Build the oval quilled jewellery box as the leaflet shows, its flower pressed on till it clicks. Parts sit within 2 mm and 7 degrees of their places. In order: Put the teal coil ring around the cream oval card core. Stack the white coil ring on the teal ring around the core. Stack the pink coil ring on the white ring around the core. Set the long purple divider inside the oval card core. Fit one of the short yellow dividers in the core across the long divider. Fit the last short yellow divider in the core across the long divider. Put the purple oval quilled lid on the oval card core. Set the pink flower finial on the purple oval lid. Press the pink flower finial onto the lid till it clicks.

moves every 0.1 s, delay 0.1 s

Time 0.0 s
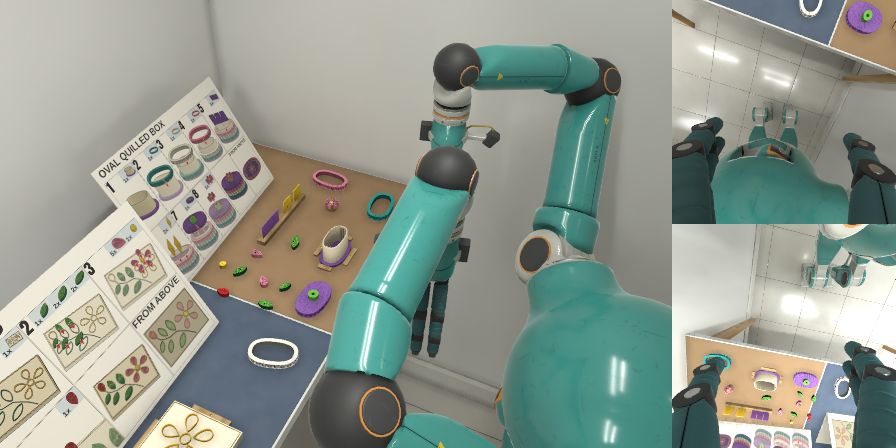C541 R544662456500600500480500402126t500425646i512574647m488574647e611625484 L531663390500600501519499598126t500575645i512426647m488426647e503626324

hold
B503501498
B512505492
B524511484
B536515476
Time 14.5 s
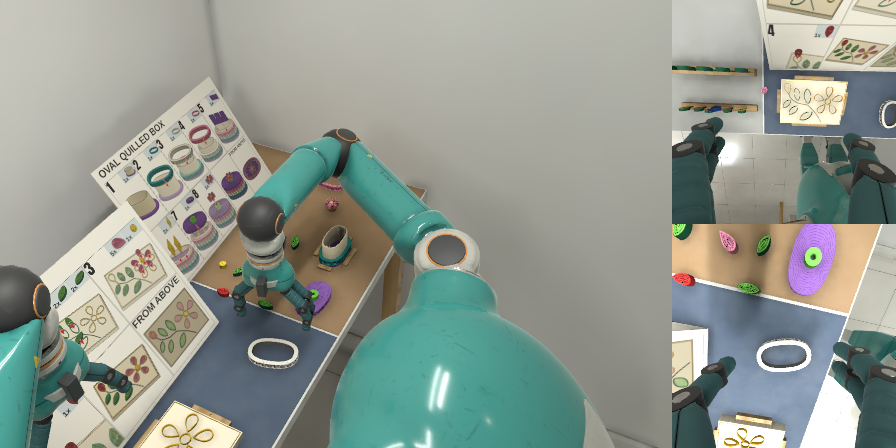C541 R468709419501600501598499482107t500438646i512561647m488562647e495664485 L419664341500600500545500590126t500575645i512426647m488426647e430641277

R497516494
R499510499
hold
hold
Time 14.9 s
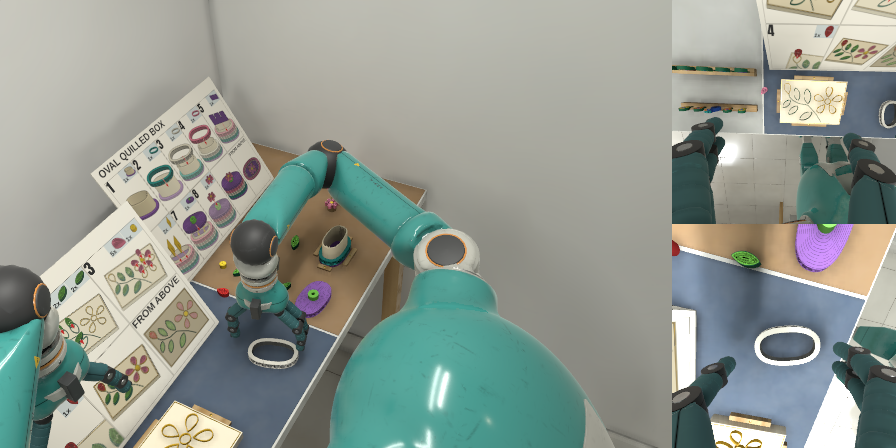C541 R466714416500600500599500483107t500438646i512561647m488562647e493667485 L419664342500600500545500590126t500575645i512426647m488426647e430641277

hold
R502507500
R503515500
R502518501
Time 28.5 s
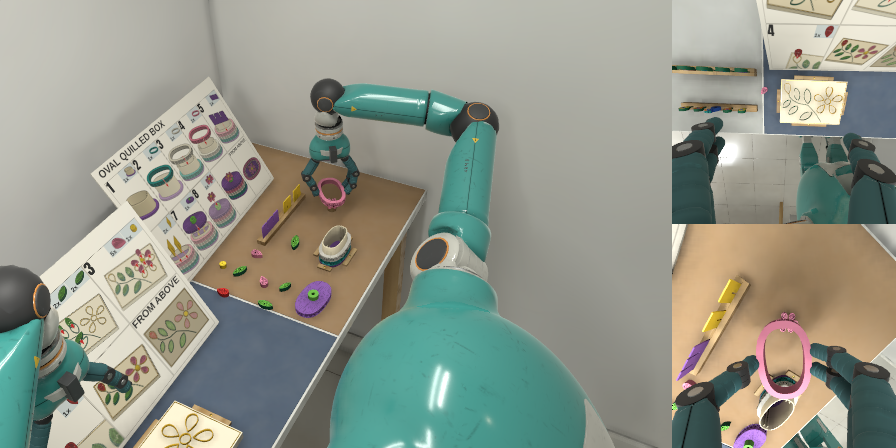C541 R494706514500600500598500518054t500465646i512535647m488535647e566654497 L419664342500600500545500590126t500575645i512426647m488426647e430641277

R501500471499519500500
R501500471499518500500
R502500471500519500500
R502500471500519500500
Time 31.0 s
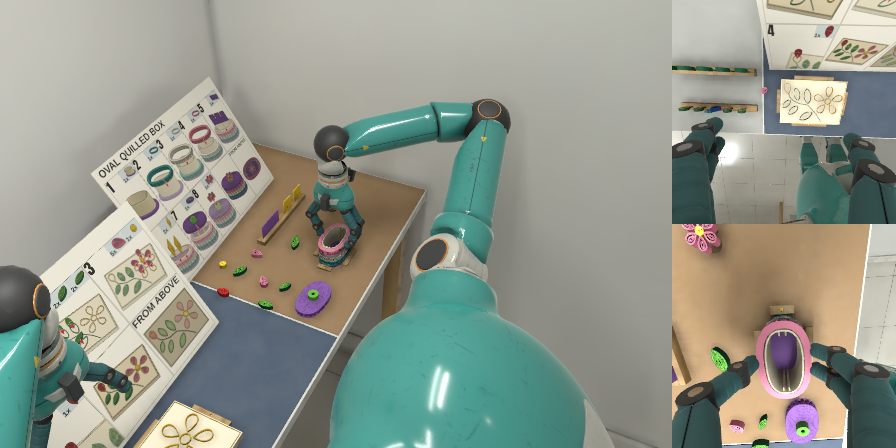C541 R496716485500600499589499455053t500465646i512535647m488535647e570650494 L419664342500600500545500590126t500575645i512426647m488426647e430641277

R500505500t500507499i500494499m500494499
Rt500499500i500499500m500499500
Rt500499500i500502500m500502500
Rt500498500i500503500m500503500
Rt500497500i500504500m500504500
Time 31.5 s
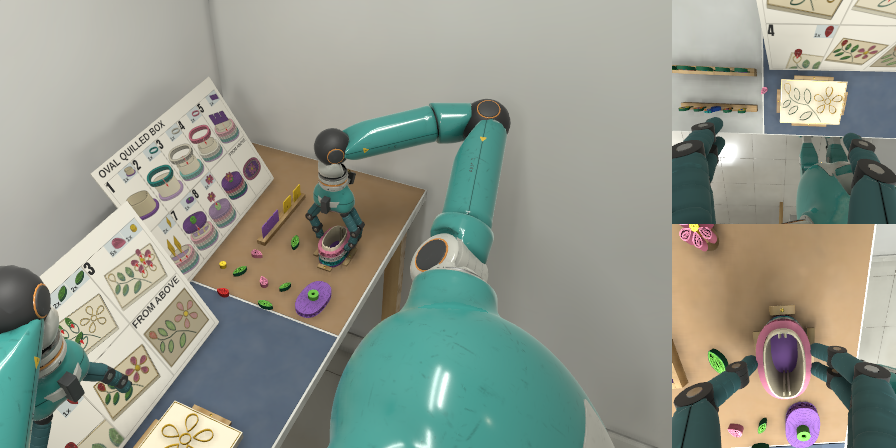C541 R496717485500600499589499455058t500463646i512537647m488537647e570651494 L419664342500600500545500590126t500575645i512426647m488426647e430641277

Rt500495500i500504500m500504500
Rt500496500m500502500
Rt500498500
hold
hold
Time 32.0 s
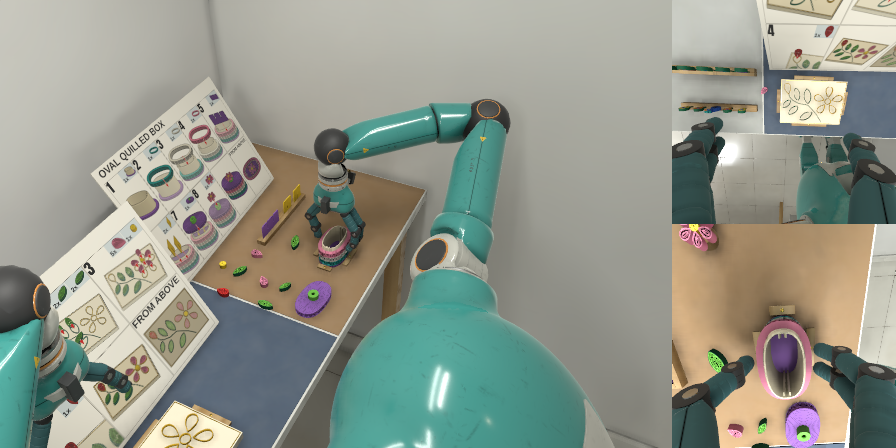C541 R496717485500600499589499455065t500458646i512540647m488540647e570651494 L419664342500600500545500590126t500575645i512426647m488426647e430641277

R500491500
R498482501
R488476506
R475475512t500504500i500496500m500496500
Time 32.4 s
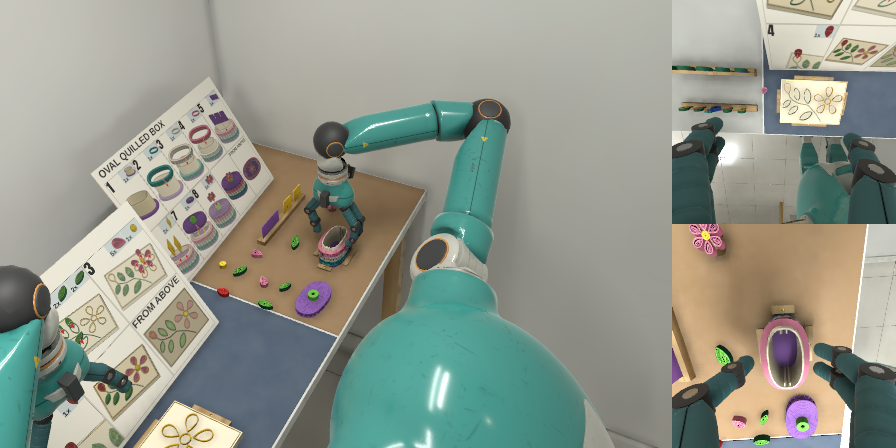C541 R494711486500600499589500455065t500458646i512540647m488540647e568651495 L419664341500600501545500590126t500575645i512426647m488426647e430641277

R463484518500499500500t500512500i500488500m500488500
R455495522t500512500i500488500m500488500e452528517
R452500523501499500500t500512500i500488500m500488500e448524512
R452500523t500512500i500487500m500488500
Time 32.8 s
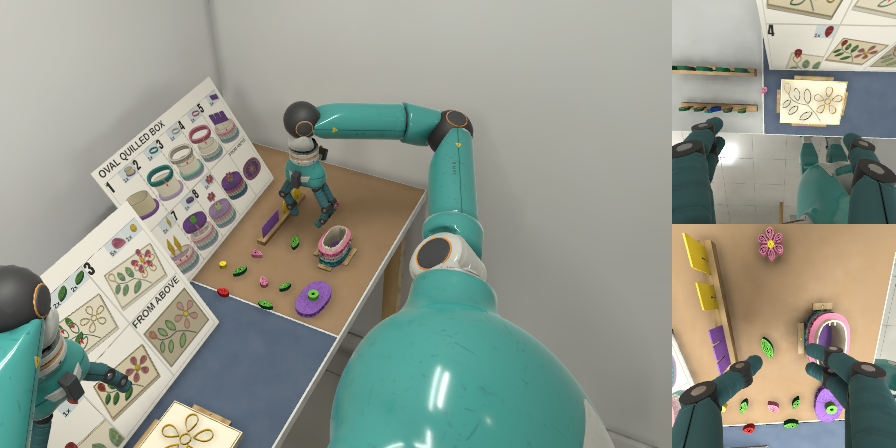C541 R478707494500600498590499455044t500469646i512530647m488530647e555660501 L419664342500600500545500590126t500575645i512426647m488426647e430641277

R455501521t500513500i500487500m500487500
R459503519501499500500t500503499i500498499m500498499
R473508513t500507498i500494498m500494498
R487512507t500502499i500498499m500498499
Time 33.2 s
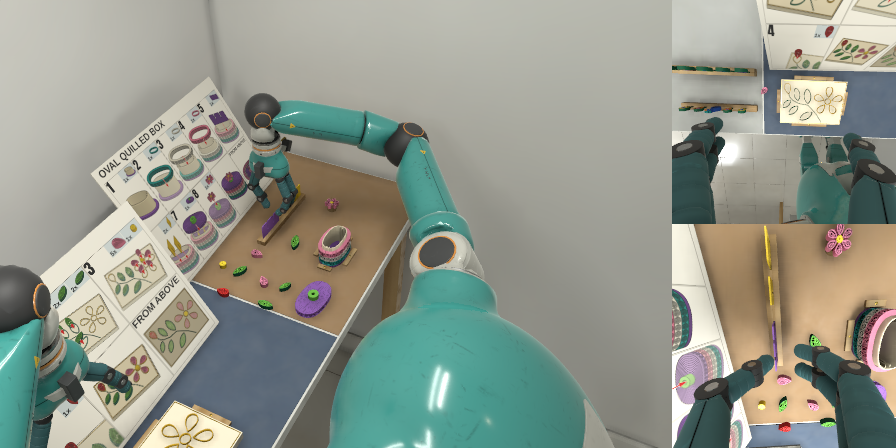C541 R459708503500600499590499457022t500480645i512519646m488519646e531669502 L419664342500600500545500590126t500575645i512426647m488426647e430641277

R496510503t500507498i500494499m500494499
Rt500509497i500492498m500493498
Rt500511497i500492498m500492498
Rt500496502i500502501m500502501
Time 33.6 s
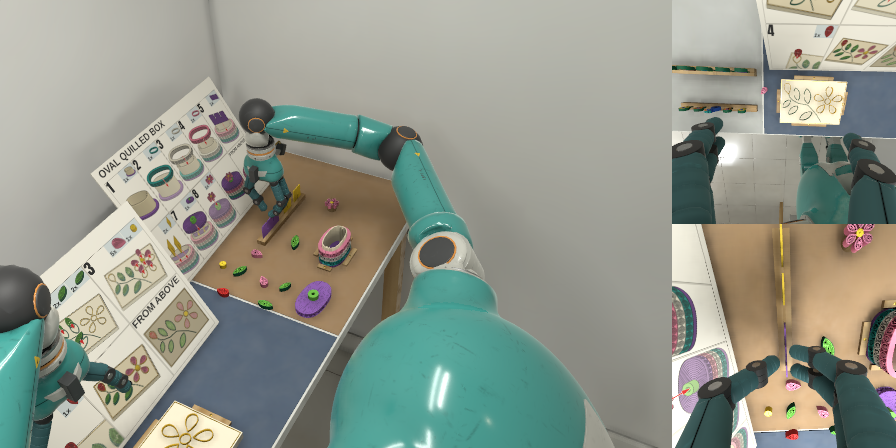C541 R458711503500600500590500457004t500491642i512511644m488512644e531670502 L419664342500600500545500590126t500575645i512426647m488426647e430641277

Rt500499501i500500501m500500501
R500504499t500493503i500504502m500504502
R500509498501501500500
R500512499
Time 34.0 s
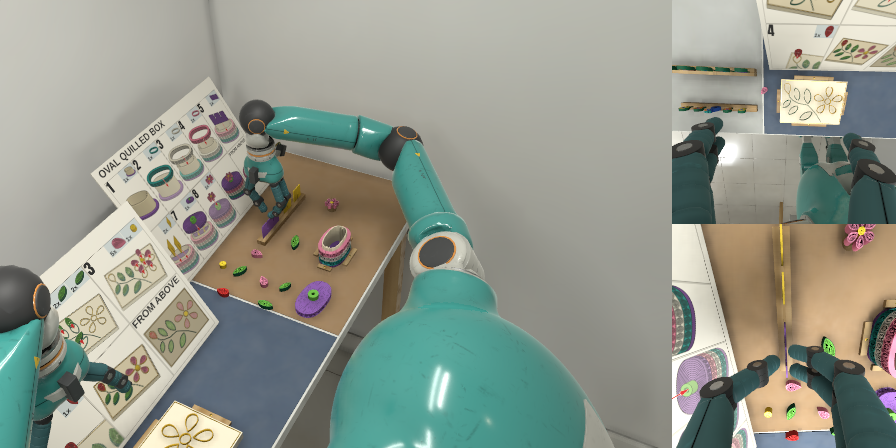C541 R458712503500600500590500456012t500485645i512514646m488514646e531670502 L419664342500600500545500590126t500575645i512426647m488426647e430641277

R500512500
R500511500
R500509500
R500505500
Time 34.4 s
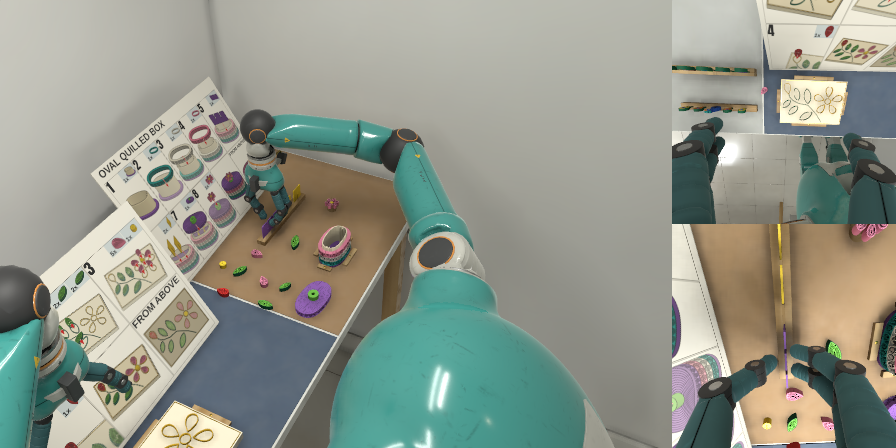C541 R458717503500600501590500456014t500484645i512514646m488515646e532672502 L419664342500600500545500590126t500575645i512426647m488426647e430641277

hold
hold
Rt500505500i500496500m500496500
hold
Rt500505500i500496500m500496500
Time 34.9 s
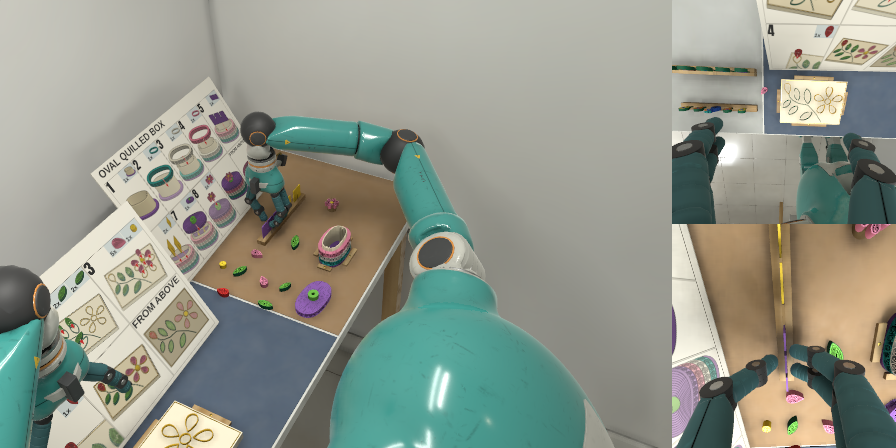C541 R458718503500600500590500456008t500487645i512512646m488512646e532672502 L419664342500600500545500590126t500575645i512426647m488426647e430641277

Rt500505500i500495500m500496500
Rt500505500m500496500
Rt500505500i500495500m500496500
Rt500501500i500499500m500495500
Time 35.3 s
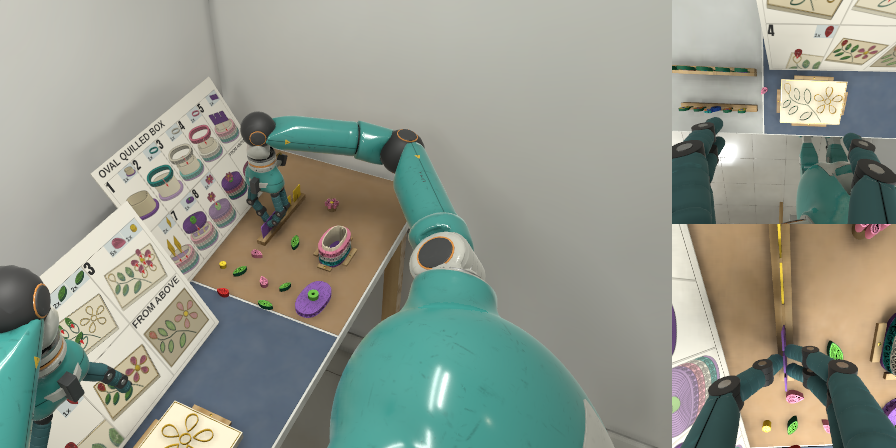C541 R458717503500600501590500456000t500492646i512508647m488509647e532672502 L419664342500600500545500590126t500575645i512426647m488426647e430641277

Rt500503498i500498499m500498499
Rt500508496i500494497m500495497
Rt500513494i500491496m500492496
Rt500513494i500490496
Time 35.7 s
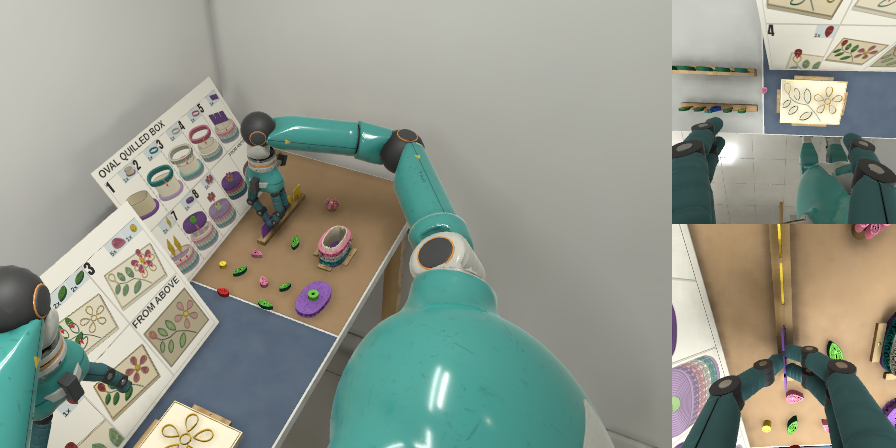C541 R458717503500600501590500456000t500493645i512508646m488508646e532672502 L419664342500600500545500590126t500575645i512426647m488426647e430641277

R500496500m500491496
R500489500
R502479499
R506469497
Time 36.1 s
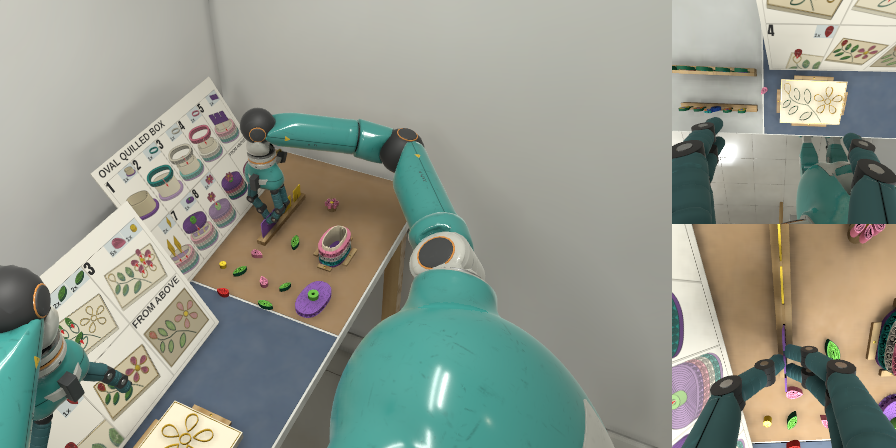C541 R458713503500600501590501456000t500493645i512507646m488508646e532671502 L419664342500600500545500590126t500575645i512426647m488426647e430641277

R515468492
R528476486
R538486482
R542494481
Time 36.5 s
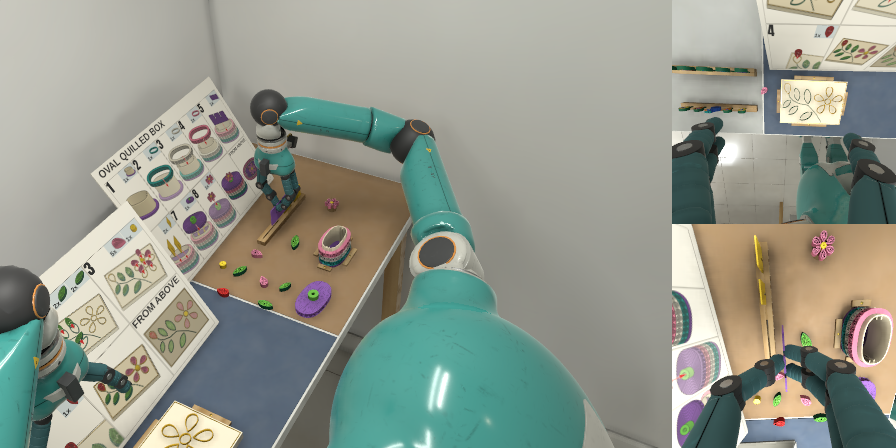C541 R467703499500600501590501456000t500493645i512507646m488508646e537666502 L419664342500600500545499590126t500575645i512426647m488426647e430641277

R543499480
R544500479
R541500480
R535500483
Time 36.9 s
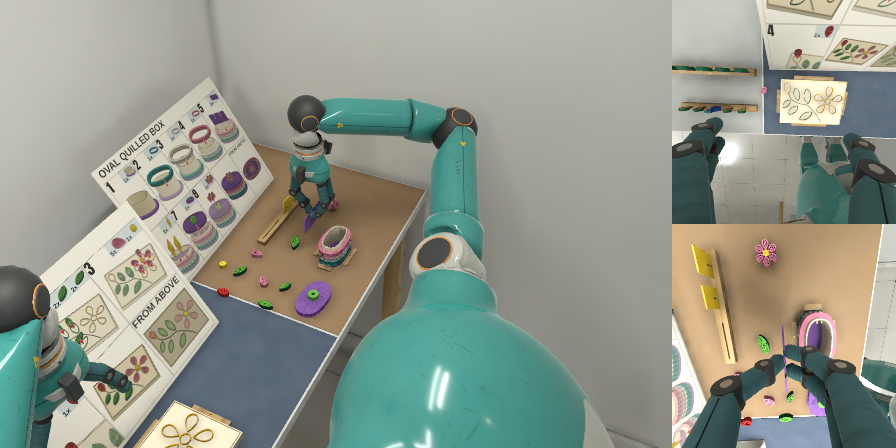C541 R486702490500600501590501456000t500493645i512507646m488508646e557658500 L419664342500600501545499590126t500575645i512426647m488426647e430641277

R527503487
R516507492
R507507497
R502504500499499500500
